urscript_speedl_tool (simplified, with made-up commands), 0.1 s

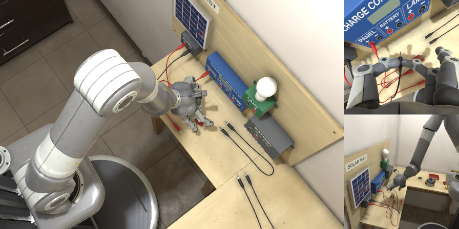R 91 1257 458, 51 80 30, 12 28 -95, 3, tips 0 -17 159, 30 94 176, 0 10 161, -30 108 170. Base. Camera 1388, 0 95 30, 100 0 0

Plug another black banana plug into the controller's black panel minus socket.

speedl(in_tool([-0.005, -0.029, 0.006, 0.61, 0.02, 0.03]), a=5)
rq_move(255)
set_thumb([0.000, 0.000, 0.000])
set_index([0.000, 0.000, 0.000])
set_middle([0.000, 0.000, 0.000])
set_ring([0.000, 0.000, 0.000])
set_base([0.000, 0.000, 0.00])
